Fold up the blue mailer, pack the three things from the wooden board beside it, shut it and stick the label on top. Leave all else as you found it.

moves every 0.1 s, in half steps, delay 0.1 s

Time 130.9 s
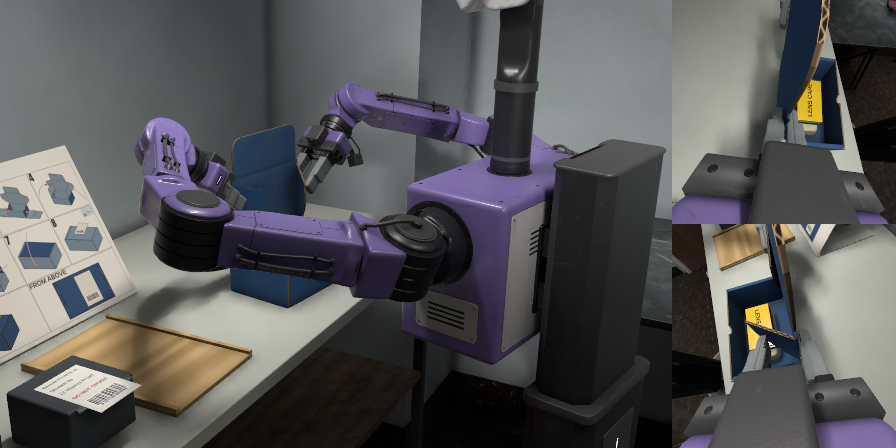C520 R482627648454564439421502562029e589609686 L457627616548565559579498438007e457599504

hold
hold
hold
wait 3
L501500501500498500540
L501500501500498500540
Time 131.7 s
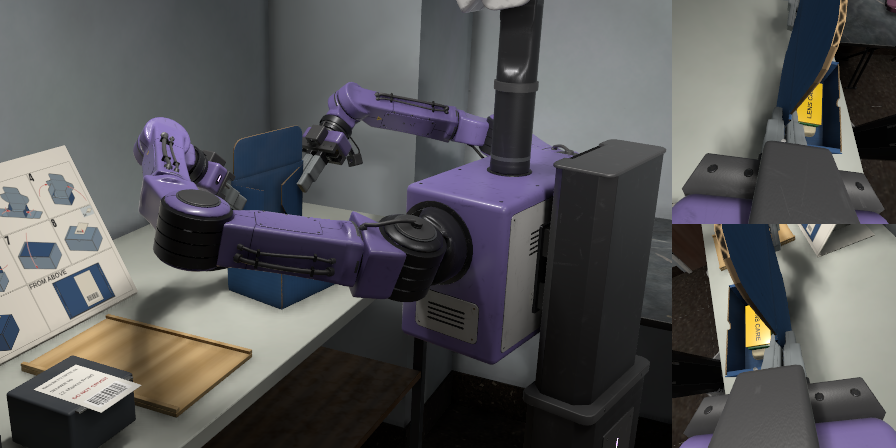C520 R482627648454564439421502561006e589609686 L457627616549565559578498437007e457599504

L501500501500498500540
L500500500500498500522
hold
hold
L480500483
L450500454
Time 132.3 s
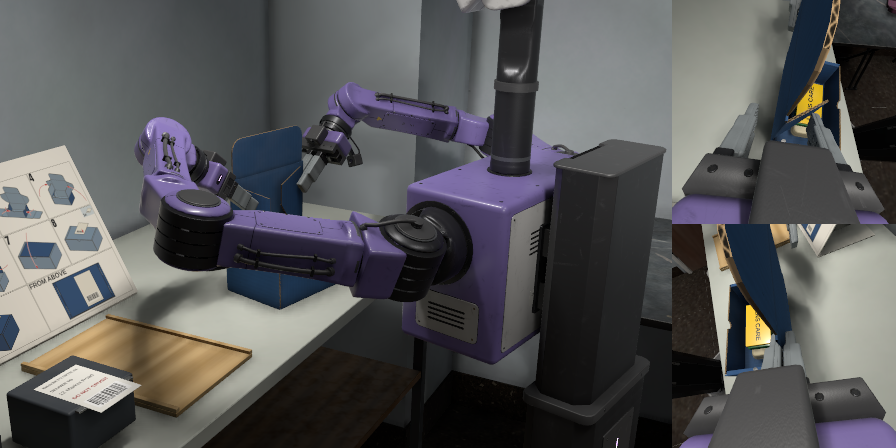C520 R482627648454564439421502561006e589609686 L457627616548565559579498438065e457599504

L425490428497498506500
L425474416493498516500
L443456423485498527500
L469442440479498536500
R506500500503500506500 L489434456477496541500
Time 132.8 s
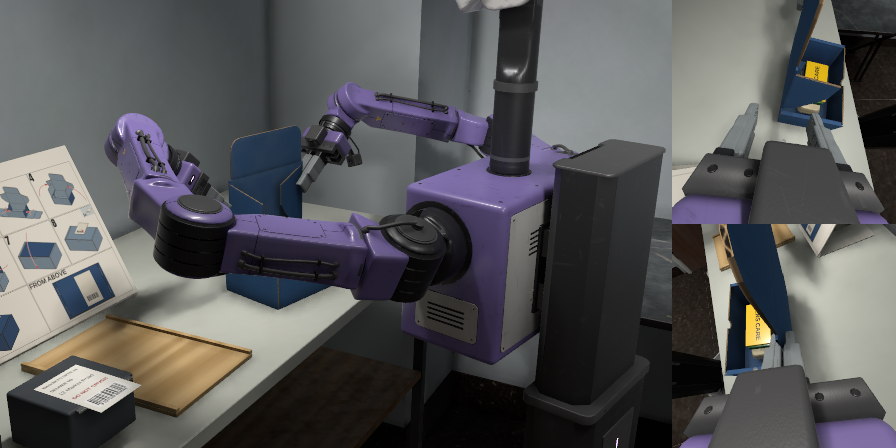C520 R481627648454564439421502562006e589609686 L445624604543569558579501439065e459598498

R511500494510500513500 L499430469474496544500
R515500490516500521500 L507434484470496543500
R517500486519500524500 L513440504467496540500e508438544
R518502487519500527500 L520448531464496535500
R518504487519500527500 L529458562460496530500
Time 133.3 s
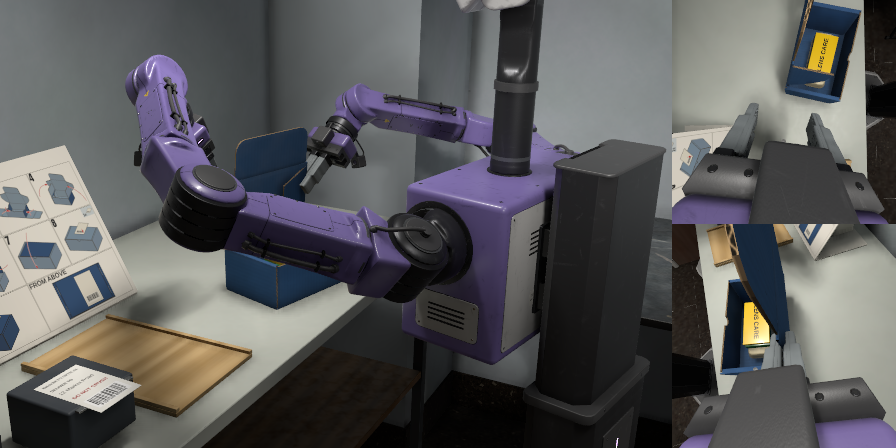C520 R483627646448564443422491561006e594610687 L444611598519588544579513440065e462588498

R518508487519500527500 L537468586458496526500
R518508487519500527500 L543474602457494525500
R515508490516500521500 L551478605459494522500
R510506493510500513500 L561482601465494519500e558446650
L571486585475496515500
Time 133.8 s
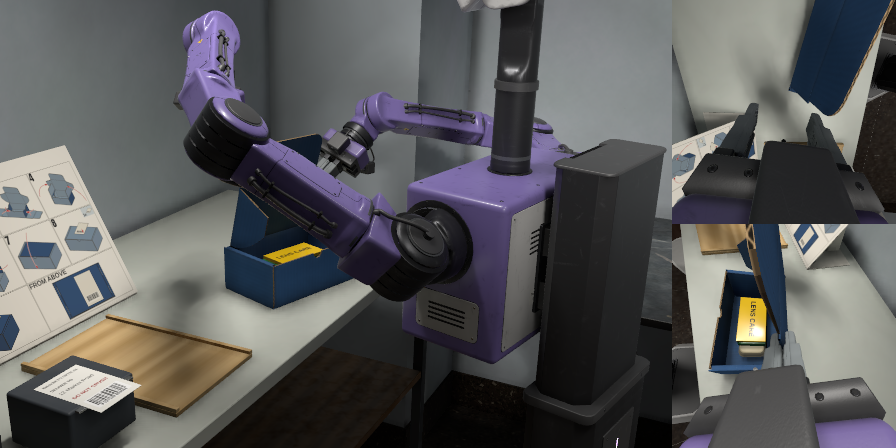C520 R487628644436561452426468559006e602611688 L451604613500599517578511438065e467571525

L578492564485498507500
L578498537492500500500
L579508510494500494500
L578520497494500492500
L573532496493500487500
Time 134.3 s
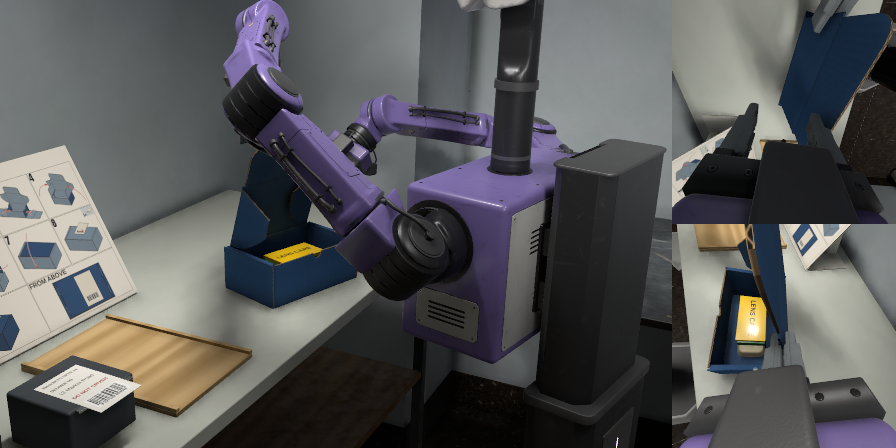C520 R487628643435560453426465558006e603611688 L466602626494600504579507439065e476565542

L569544503491500486500e499506513
L564552509490500485500e496514521
L560560510490500485500e493518524
R497498500 L557564510488500483500e493520527
L544570512488498483500e492526531
